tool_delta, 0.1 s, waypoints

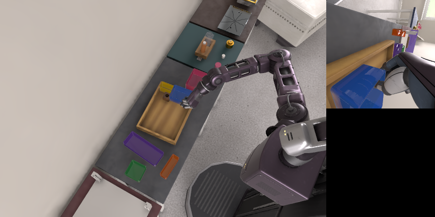R 92 1075 559, -69 67 26, -20 16 -97, 0, tips 14 34 104, 20 45 105, 5 42 105, -8 35 47, -18 35 43. Base. Camera 1143, 0 90 44, 100 0 0

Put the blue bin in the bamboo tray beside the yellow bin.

R507501504500500500500t501531482i496483491m498485490r500499500l500500500 B500500500
